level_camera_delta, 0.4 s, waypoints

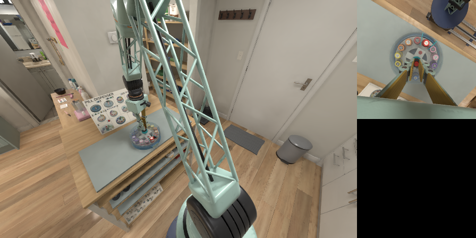R -256 598 644, 0 100 0, -40 0 -92, 17. Base. Camera 746, 0 64 77, 100 0 0

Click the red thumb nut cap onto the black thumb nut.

R500500500500500500526 B500500500
